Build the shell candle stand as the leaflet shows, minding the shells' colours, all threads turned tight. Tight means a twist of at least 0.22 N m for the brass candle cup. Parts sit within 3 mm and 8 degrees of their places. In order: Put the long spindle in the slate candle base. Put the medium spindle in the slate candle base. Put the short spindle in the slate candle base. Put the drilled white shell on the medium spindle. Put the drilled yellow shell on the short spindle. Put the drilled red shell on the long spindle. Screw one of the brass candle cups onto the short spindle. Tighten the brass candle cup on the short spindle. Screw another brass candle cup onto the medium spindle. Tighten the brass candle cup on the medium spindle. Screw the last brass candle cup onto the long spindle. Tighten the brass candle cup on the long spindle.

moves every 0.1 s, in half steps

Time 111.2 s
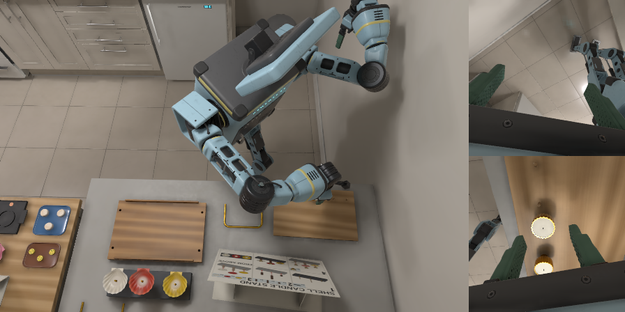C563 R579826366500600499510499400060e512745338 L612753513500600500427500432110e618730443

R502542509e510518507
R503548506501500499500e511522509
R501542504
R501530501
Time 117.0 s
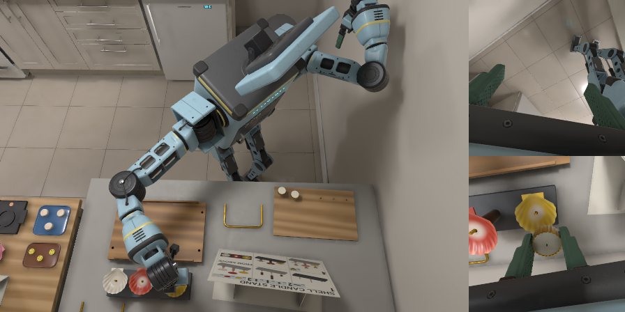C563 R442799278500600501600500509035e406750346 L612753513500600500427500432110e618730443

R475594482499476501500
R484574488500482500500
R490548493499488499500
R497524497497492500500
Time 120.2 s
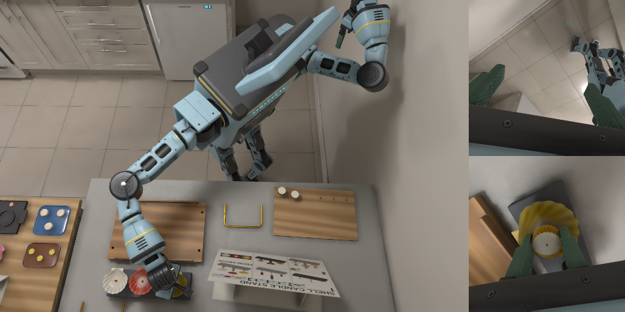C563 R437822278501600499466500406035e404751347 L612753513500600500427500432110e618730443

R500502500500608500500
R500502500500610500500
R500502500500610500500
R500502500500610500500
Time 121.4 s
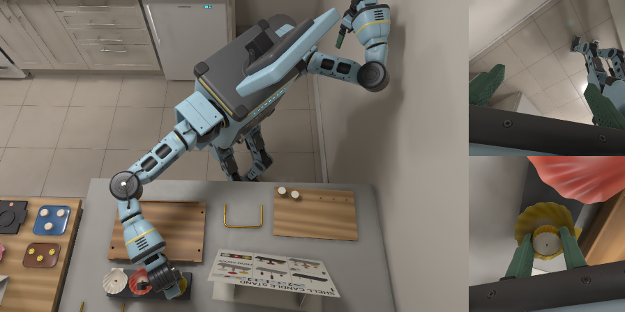C563 R437822278500600499464501593035e404752347 L612753513500600500427500432110e619730443

R500502500500610500500
R500502500500608500500
R500502500500610500500
R500504500500604500510
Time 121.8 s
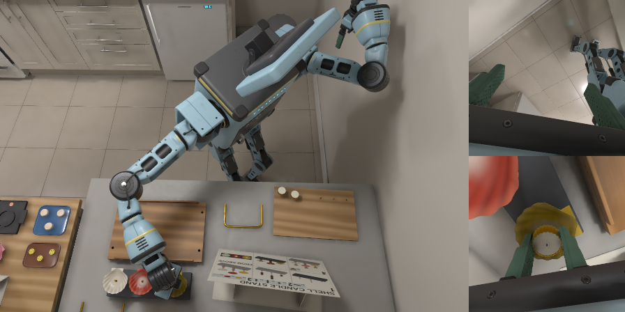C563 R437822278500600500543500590035e404751347 L612753513500600500427500432110e619730443

R500504500500564500509
R500500500500524500500
R500498500
R500500500500492500500
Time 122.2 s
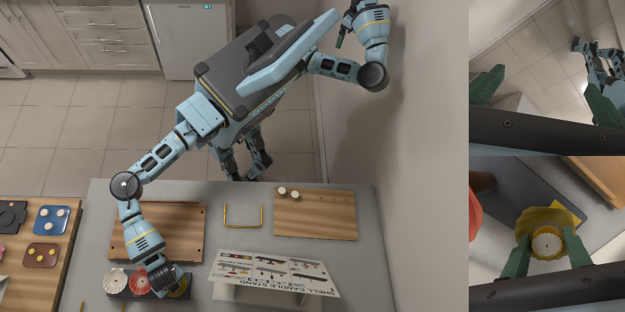C563 R437822279500600500567500574044e404751347 L612753513500600500427500432110e619730443

R500500500500454500500
R500500500500414500500
R500500500500394500500
R500500500500390500500e501500501
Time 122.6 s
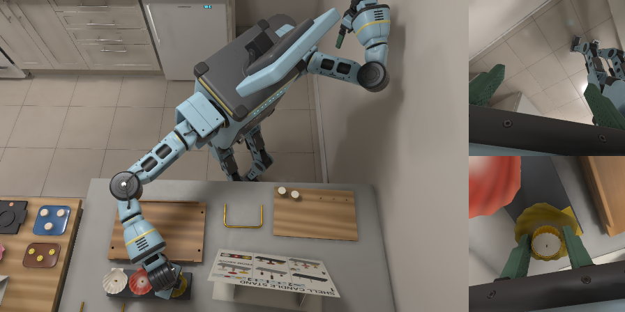C563 R437822279500600500531500595044e404751347 L612753513500600500427500432110e619730443

R500500500500390500500
R500500500500390500500e499508501 Le499500501
R500500500500390500500
R501498499500380500500
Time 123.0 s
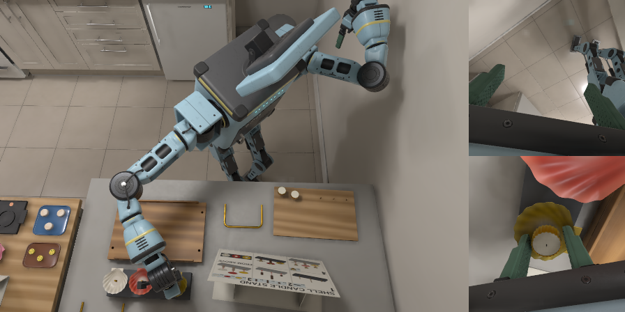C563 R437822278500600499447501585044e404752347 L612753513500600500427500432110e619730443

R500502500500382500500
R500500500500388500500
R500500500500390500500
R500500500500390500500
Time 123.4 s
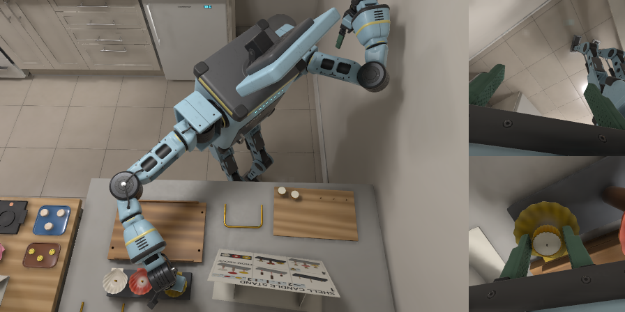C563 R437822278500600499401500516044e404752347 L612753513500600500427500432110e619730443

R500500500500390500500
R500500500500390500500
R500500500500390500500
R500498500500390500500
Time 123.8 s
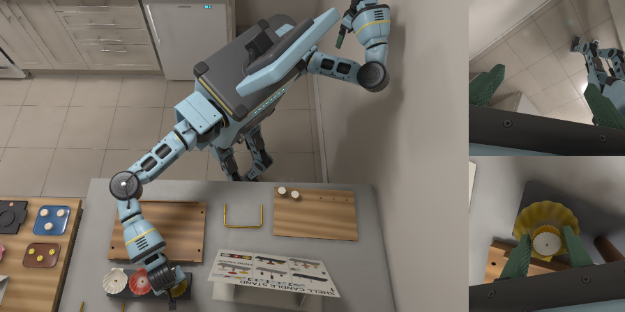C563 R437822278500600499421500439044e404752347 L612753513500600500427500432110e619730443

R500500500500390500500
R500500500500390500500
R500500500500392500500
R500500500500390500500
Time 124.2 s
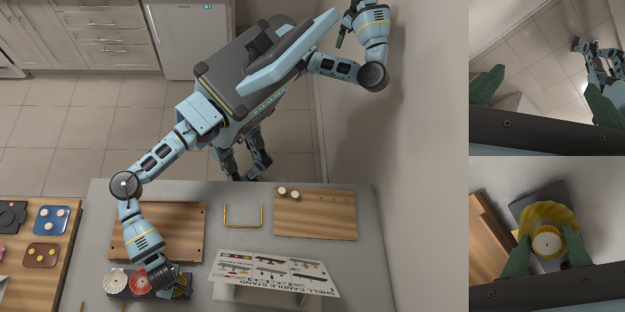C563 R437822278501600499480499402044e404751347 L612753513500600500427500432110e619730443

R500500500500390500500
R500500500500390500500
R500500500500390500500e503502500
R500500500500390500500
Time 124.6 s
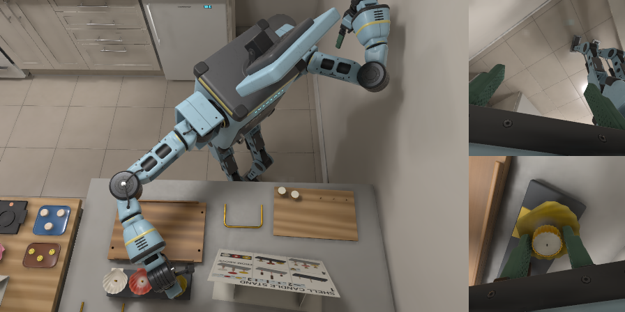C563 R437822278501600499557499418044e404751347 L612753513500600500427500432110e619730443

R500500500500390500500
R500498500500392500500
R500500500500392500500
R500500500501398501500
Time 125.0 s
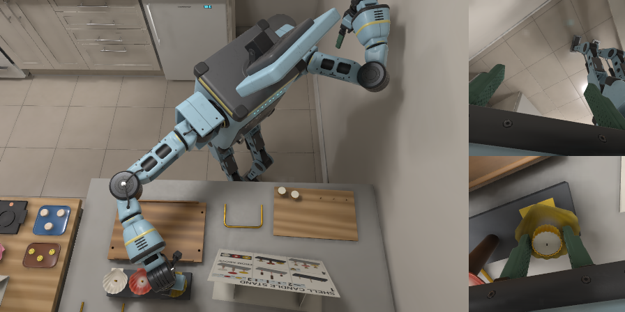C563 R437822278501600500600499494044e404751347 L612753513500600500427500432110e619730443

R500500500501434501500
R500500500500476500500
hold
R500500500500500500486
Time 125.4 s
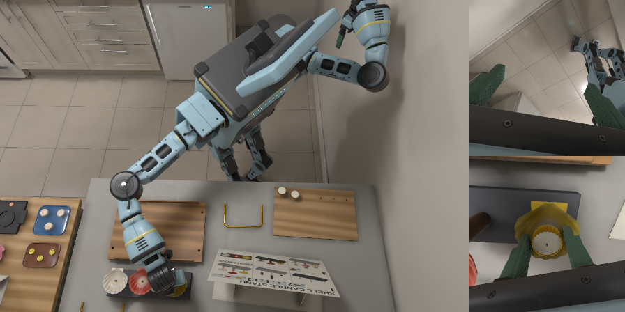C563 R437822278501600500597499523044e404751347 L612753513500600500427500432110e619730443

hold
hold
hold
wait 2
R500500500500546500490
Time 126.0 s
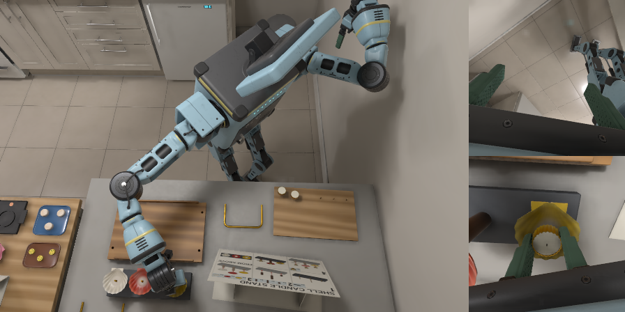C563 R437822278500600500597500523035e404751347 L612753513500600500427500432110e619730443

R500500500500590500500
R500500500500608500500
R500500500500608500500
R500500500500610500500
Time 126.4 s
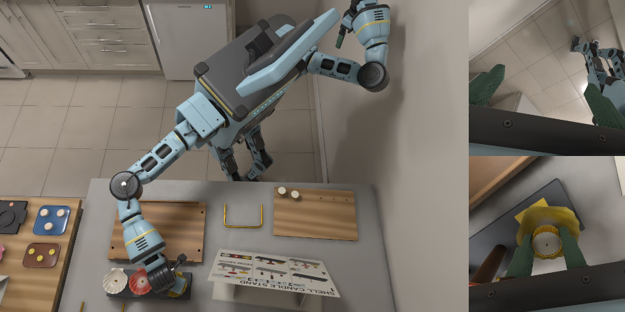C563 R437822278501600500588499453035e404751347 L612753513500600500427500432110e619730443

R500500500500612500500
R500500500500610500500
R500500500500610500500
R500500500500610500500
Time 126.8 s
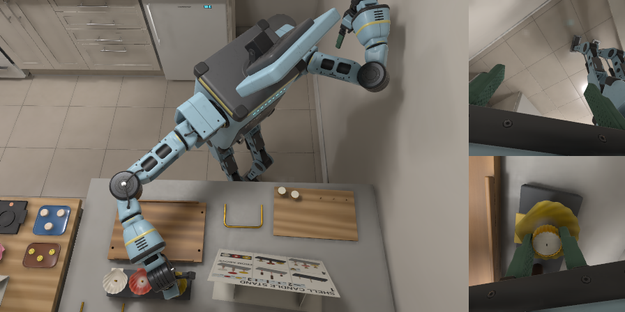C563 R437822278501600500536499407035e404751347 L612753513500600500427500432110e619730443

R500500500500610500500
R500500500500610500500
R500500500500610500500
R500500500500610500500
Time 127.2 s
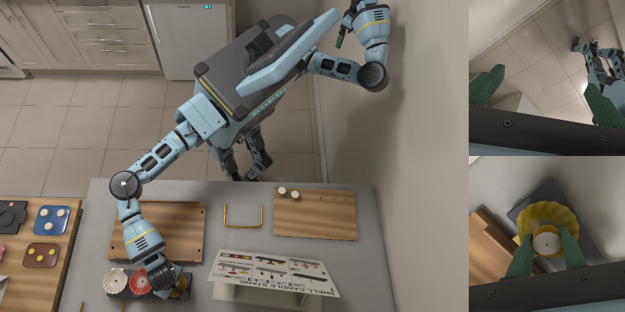C563 R437822278501600499448500414035e404750347 L612753513500600500427500432110e619730443

R500500500500610500500
R500500500500610500500
R500500500500610500500
R500500500500608500500
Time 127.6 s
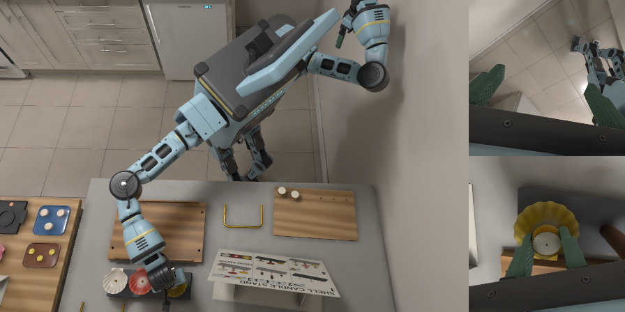C563 R437822278500600499402500479035e404750347 L612753513500600500427500432110e619730443

R500500500500610500500
R500500500500610500500
R500500500500610500500e500508500 Le499500499
R500500500500610500500
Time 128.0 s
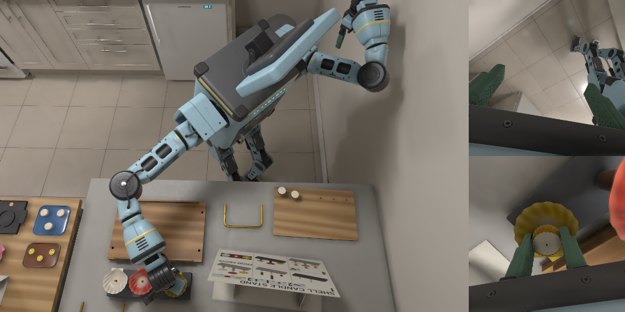C563 R437822278500600499416501554035e404751347 L612753513500600500427500432110e619730443

R500500500500616500500
R500500500500614500500
R500500500500610500500
R500500500500610500500
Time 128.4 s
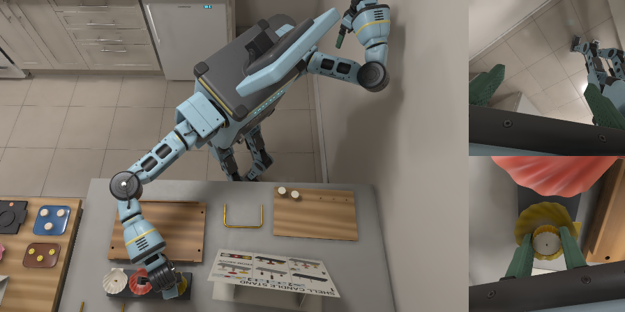C563 R437822278500600500484500599035e404751347 L612753513500600500427500432110e619730443

R500500500500610500500
R500500500500610500500
R500500500500602500510
R500500500500566500509
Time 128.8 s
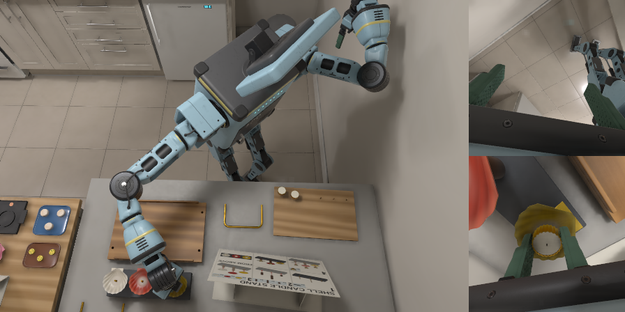C563 R437822278500600500559500581043e404751347 L612753513500600500427500432110e619730443

hold
hold
R500500500500492500500
R500500500500454500500
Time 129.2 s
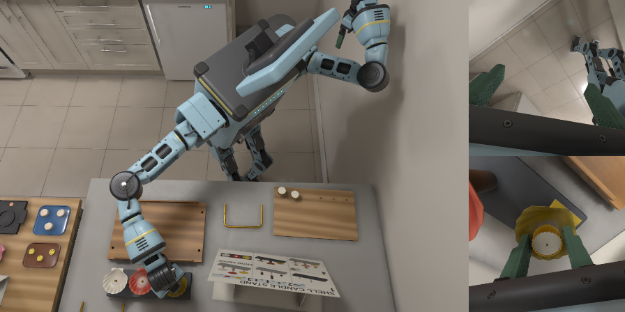C563 R437822278500600500566500575044e404751347 L612753513500600500427500432110e619730443

R500500500500414500500
R500500500500394500500
R500500500500392500500
R500500500500390500500
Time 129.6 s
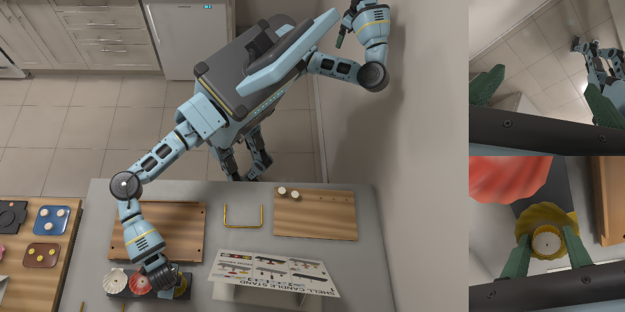C563 R437822278500600500501500600044e404751347 L612753513500600500427500432110e619730443

R500500500500390500500
R501500499500390500500
R500500500500392500500
R500500500500390500500
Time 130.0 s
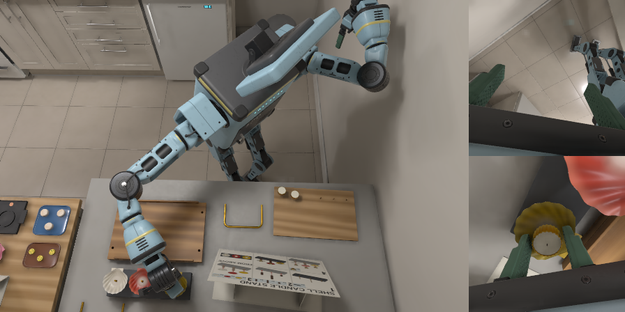C563 R437822278500600500428500570044e405750347 L612753513500600500427500432110e619730443

R500500500500390500500
R500500500500392500500
R500500500500390500500e499506501 Le500500500
R500500500500390500500
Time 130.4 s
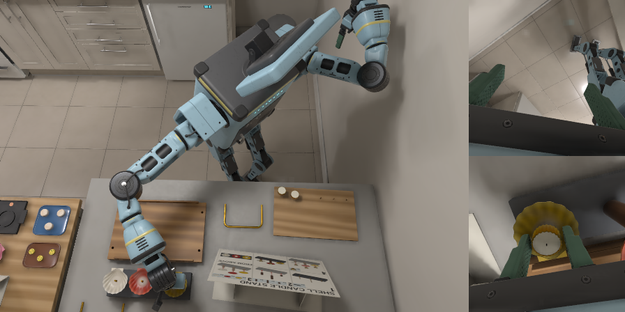C563 R437822278500600500400500496044e404751347 L612753513500600500427500432110e619730443

R501500499500390500500
R499500501500390500500
R500500500500390500500
R500500500500390500500
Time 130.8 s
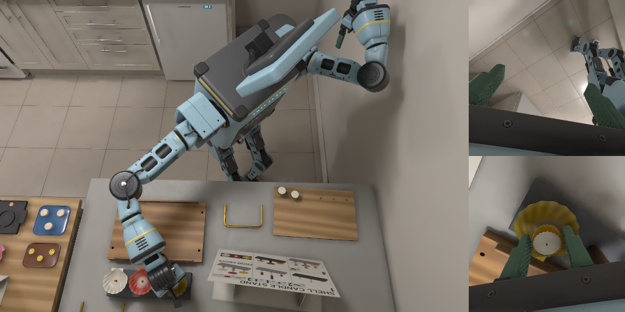C563 R437822278500600499434500424044e404751347 L612753513500600500427500432110e619730443

R500500500500390500500
R500500500500390500500
R500500500500392500500
R500500500500390500500
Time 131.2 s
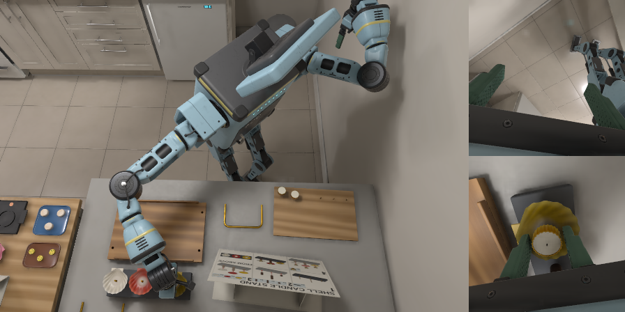C563 R437822278501600499509499400044e404751347 L612753513500600500427500432110e619730443

R500500500500390500500
R500500500500390500500
R500500500500392500500
R500500500501392501500
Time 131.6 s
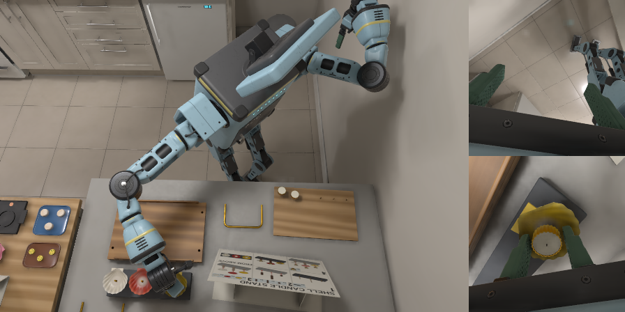C563 R437822278501600499579499438044e404750347 L612753513500600500427500432110e619730443

R500500500501390501500
R500500500500390500500
R500500500500396500500
R500500500500434500500
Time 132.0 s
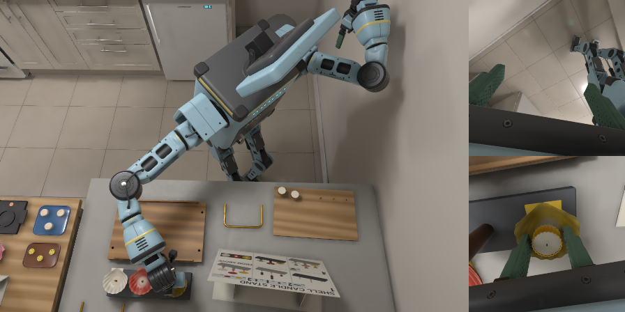C563 R437822278500600500599500513044e404750347 L612753513500600500427500432110e619730443

hold
hold
R500500500500500500486
hold
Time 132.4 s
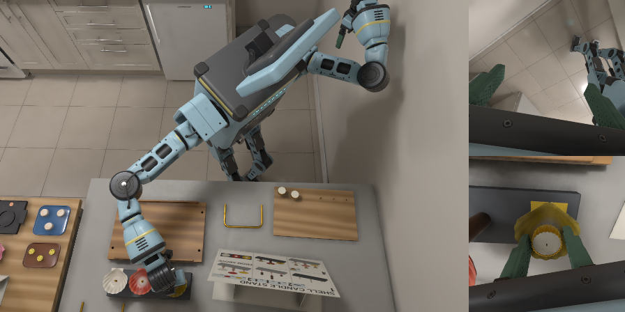C563 R437822278500600500597500523043e404750347 L612753513500600500427500432110e619730443

hold
hold
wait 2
R500500500500546500490
R500500500500590500500
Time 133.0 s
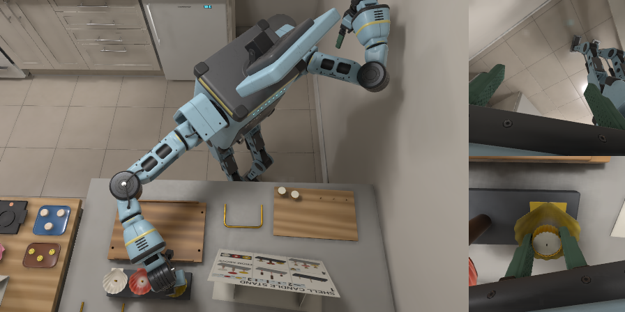C563 R437822278500600500599500511035e404750347 L612753513500600500427500432110e619730443

R500500500500608500500
R500500500500610500500
R500500500500610500500
R500500500500610500500
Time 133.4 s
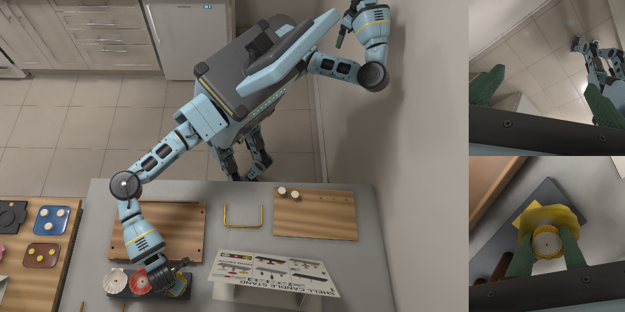C563 R437822278500600500583499444035e404750347 L612753513500600500427500432110e619730443

R500500500500610500500
R500500500500610500500
R500500500500610500500
R500500500500610500500
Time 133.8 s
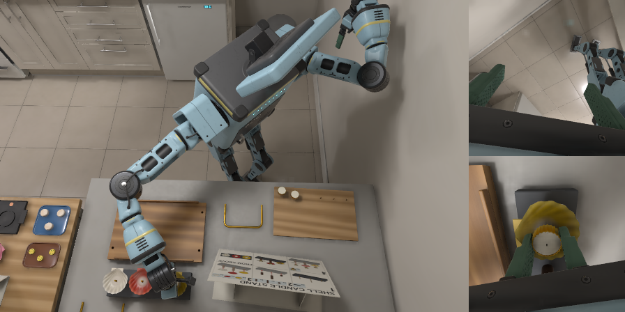C563 R437822278500600500516500401035e405750347 L612753513500600500427500432110e619730443

R500500500500610500500
R500500500500610500500
R500500500500610500500
R500500500500610500500
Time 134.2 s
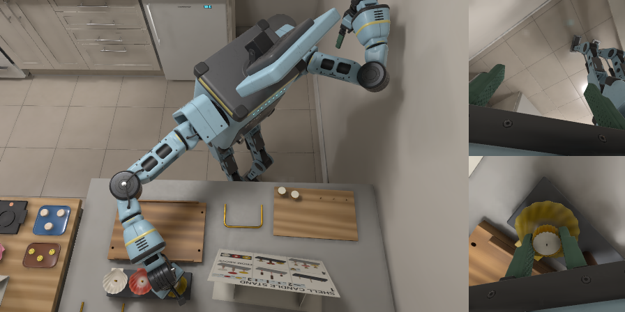C563 R437822278500600500440500420035e405750347 L612753513500600500427500432110e619730443

R500500500500610500500
R500500500500610500500
R500500500500610500500
R500500500500610500500
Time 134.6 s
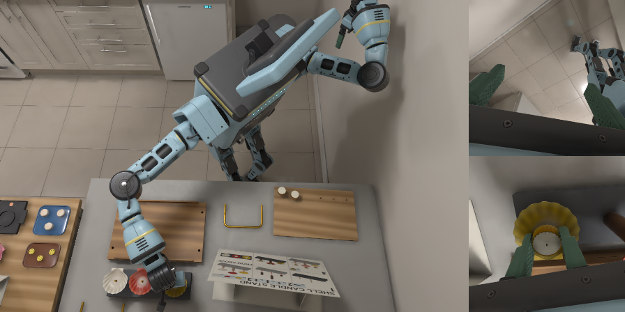C563 R437822278500600500400500498035e405750347 L612753513500600500427500432110e619730443

R500500500500610500500
R500500500500610500500
R500500500500610500500
R500500500500610500500e500508500 Le500500500
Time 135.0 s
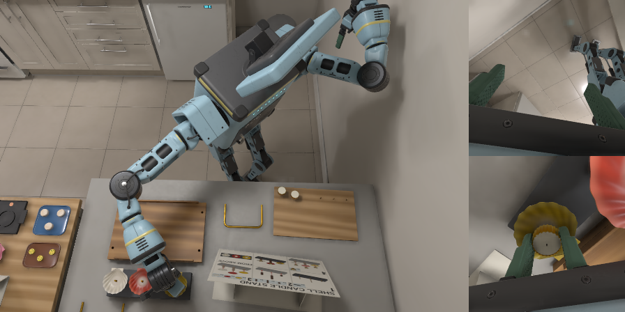C563 R437822278500600500430501571035e405749347 L612753513500600500427500432110e619730443

R500500500500610500500
R500500500500614500500
R500500500500614500500
R500500500500610500500
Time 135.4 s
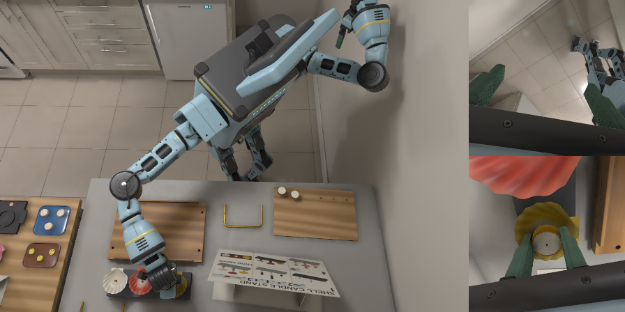C563 R437822278500600500504500600035e404750347 L612753513500600500427500432110e619730443

R500500500500610500500
R500500500500602500510
R500500500500564500509
R500500500500524500500
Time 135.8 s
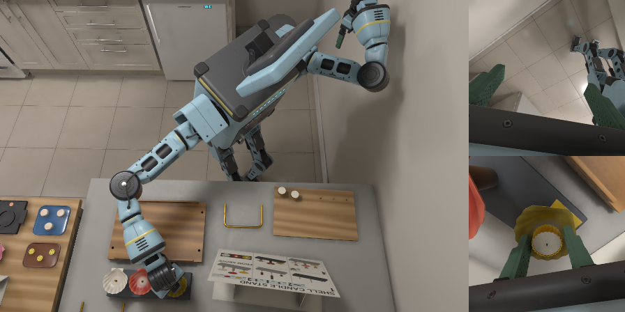C563 R437822278500600500564500577045e405750347 L612753513500600500427500432110e619730443

hold
R500500500501492501500
R500500500501454501500
R500500500500414500500
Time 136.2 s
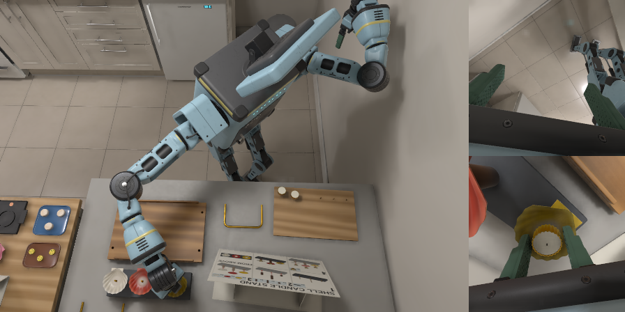C563 R437822278500600500556500583044e405750346 L612753513500600500427500432110e619730443

R500500500500394500500
R500500500500390500500
R501500499500392500500
R500500500500392500500
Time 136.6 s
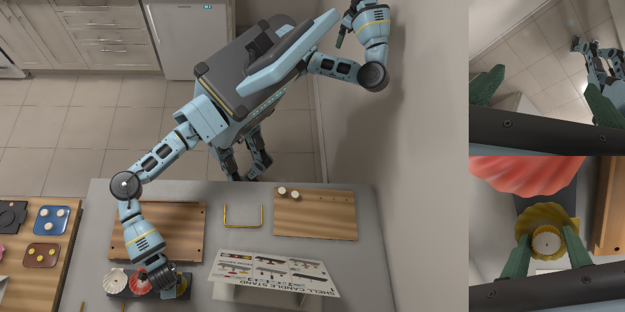C563 R437822278500600500481500598044e405750347 L612753513500600500427500432110e619730443

R500500500500390500500
R500500500500390500500
R500500500500390500500
R500500500500388500500
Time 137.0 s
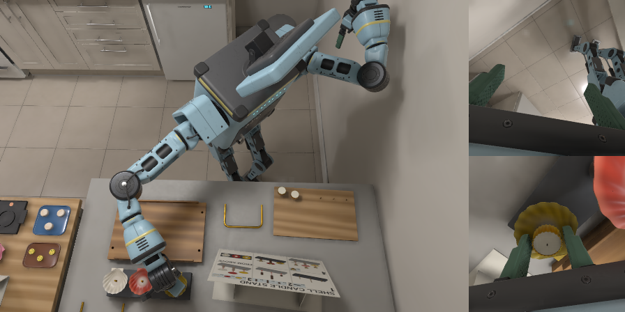C563 R437822278500600499416500554044e405750347 L612753513500600500427500432110e619730443

R500500500500390500500
R500500500500390500500
R500500500500390500500
R500500500500392500500
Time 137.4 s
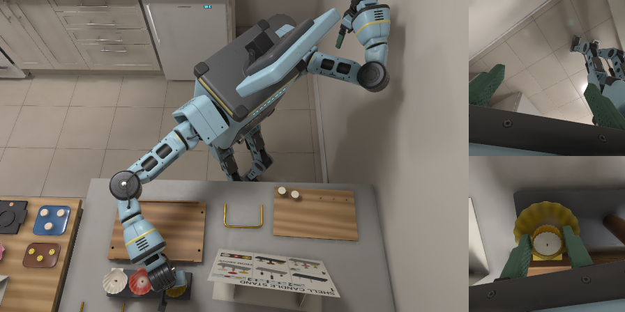C563 R437822278500600499401500485044e405749347 L612753513500600500427500432110e619730443

R500500500500392500500
R500500500500390500500e499508501 Le500500500
R500500500500390500500
R501498499500386500500
